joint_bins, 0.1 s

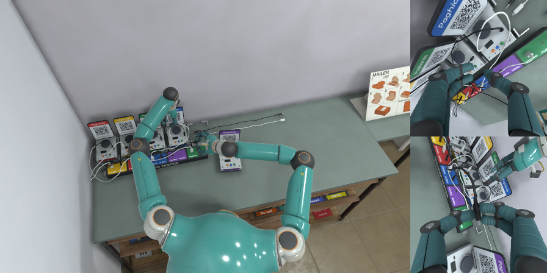R joints 114 38 -79 103 -125 41 -86, 519 184 245, 45 70 -55, 76 1 65, 6, tips 0 -14 129, 12 9 131, -12 10 130. L joints 104 58 -67 54 -100 101 -97, 640 365 201, 4 18 -98, -42 -89 -18, 18, tips 0 18 145, 12 -17 146, -12 -17 146. Torso joints 435. Base. Camera -276 -7 1388, 58 11 -80, 17 -99 -1

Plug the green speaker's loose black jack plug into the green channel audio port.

128 129 128 128 129 127 127 0 128 128 128 128 128 128 128 128 128 127 133 135 135 136 128 140 37 128 128 128 128 128 128 128 128 128 128 128 128 128
